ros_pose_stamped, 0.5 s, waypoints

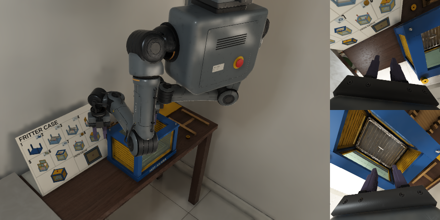R 306 20 243, 0 1 -100, 87 -50 0, 42. L 311 309 249, 0 0 -100, -34 -94 0, 32. Base. Camera -760 748 1195, 66 -49 -57, -56 -83 7
right_pose: {position: {x: 0.3065, y: 0.0205, z: 0.2435}, orientation: {x: -0.865, y: -0.502, z: -0.003, w: 0.002}}
right_gripper: {position: 0.0422}
left_pose: {position: {x: 0.3107, y: 0.3094, z: 0.2491}, orientation: {x: -0.985, y: 0.174, z: 0.000, w: 0.000}}
left_gripper: {position: 0.0323}
base: {forward: 0.0000, left: 0.0000, turn_left: 0.000}

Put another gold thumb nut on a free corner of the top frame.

right_pose: {position: {x: 0.3057, y: 0.0210, z: 0.2432}, orientation: {x: -0.865, y: -0.502, z: -0.002, w: 0.003}}
left_pose: {position: {x: 0.3100, y: 0.3097, z: 0.2489}, orientation: {x: -0.985, y: 0.174, z: 0.001, w: 0.001}}
base: {forward: 0.0631, left: -0.0812, turn_left: -0.001}
